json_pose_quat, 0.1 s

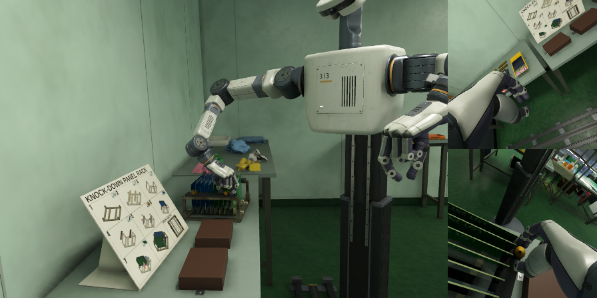R 240 -423 952, -12 -7 -99, -47 88 -1, 31, tips 15 23 124, 24 69 125, 6 70 125, -10 40 66, -21 39 60. L 480 300 1176, 0 0 -100, -65 76 0, 11, tips 15 -34 124, 24 -60 126, 7 -60 126, -10 -40 66, -22 -39 59. Base. Camera 1143 488 1336, -69 -70 -16, -71 71 -5
{"right": {"position": [0.240, -0.423, 0.952], "rotation": [0.065, 0.243, -0.968, 0.022], "gripper": 0.031, "thumb": [0.015, 0.023, 0.124], "index": [0.024, 0.069, 0.125], "middle": [0.006, 0.070, 0.125], "ring": [-0.010, 0.040, 0.066], "little": [-0.021, 0.039, 0.060]}, "left": {"position": [0.480, 0.300, 1.176], "rotation": [0.002, 0.345, -0.939, 0.001], "gripper": 0.011, "thumb": [0.015, -0.034, 0.124], "index": [0.024, -0.060, 0.126], "middle": [0.007, -0.060, 0.126], "ring": [-0.010, -0.040, 0.066], "little": [-0.022, -0.039, 0.059]}, "base": [0.000, 0.000, 0.000]}

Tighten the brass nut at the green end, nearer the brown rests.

{"right": {"rotation": [0.067, 0.277, -0.958, 0.019], "index": [0.024, 0.070, 0.125]}, "left": {"gripper": 0.012, "thumb": [0.015, -0.033, 0.124], "index": [0.024, -0.061, 0.126], "ring": [-0.010, -0.040, 0.065], "little": [-0.021, -0.039, 0.060]}}
